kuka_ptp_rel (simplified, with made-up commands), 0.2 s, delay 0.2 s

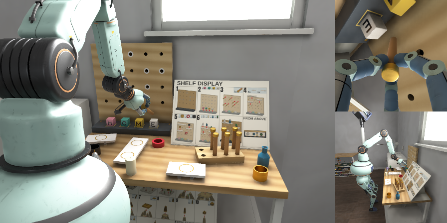R joints -3 46 114 25 -39 -32, 612 -35 146, 75 -23 -62, 66 23 72, 9, tips 0 -12 146, 11 6 146, -11 6 146. Torso joints 301. Base. Camera -424 -311 502, 93 15 -33, 15 -99 -2

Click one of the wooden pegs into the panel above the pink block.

PTP_REL {A1 -4.94, A2 2.76, A3 0.91, A4 -2.55, A5 -7.85, A6 0.54}
GRIP(20.0)
